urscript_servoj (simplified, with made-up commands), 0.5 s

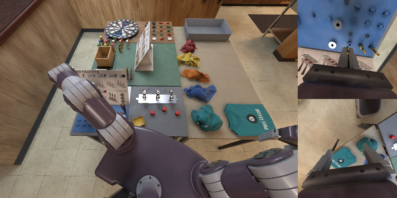R joints 43 20 4 114 0 41 -43, 322 -431 361, 0 0 -100, 0 100 0, 94. L joints 72 56 32 68 -1 22 -48, 191 604 83, 0 2 -100, -41 91 1, 8. Torso joints 918. Base. Head 25 60. Camera 1 30 920, 45 21 -87, 42 -91 0
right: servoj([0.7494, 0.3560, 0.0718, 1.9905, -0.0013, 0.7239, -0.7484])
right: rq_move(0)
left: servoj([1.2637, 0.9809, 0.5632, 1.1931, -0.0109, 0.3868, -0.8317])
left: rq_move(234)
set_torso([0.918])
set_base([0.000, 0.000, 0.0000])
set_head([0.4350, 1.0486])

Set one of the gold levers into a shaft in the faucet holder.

right: servoj([0.7500, 0.3558, 0.0717, 1.9906, -0.0004, 0.7245, -0.7497])
left: servoj([1.0366, 0.6261, 0.6611, 1.5146, -0.0009, 0.3300, -0.6151])
left: rq_move(238)
set_base([0.000, 0.000, -0.0001])
